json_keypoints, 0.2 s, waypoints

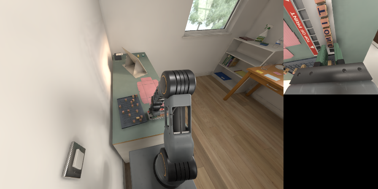R 421 -38 53, 1 0 -100, -100 -2 -1, 21. Base. Head -11 46. Camera 19 150 746, 68 -14 -72, -20 -98 0
{"arm": {"points": [420.5, -38.1, 172.9, 441.8, -37.5, 53.1, 401.0, -38.2, 52.8]}, "base": [0.0, 0.0, 0.000], "head": [-0.201, 0.800]}

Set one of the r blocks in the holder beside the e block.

{"arm": {"points": [431.4, -26.2, 182.6, 452.5, -22.9, 62.8, 412.0, -28.7, 62.5]}, "head": [-0.202, 0.798]}
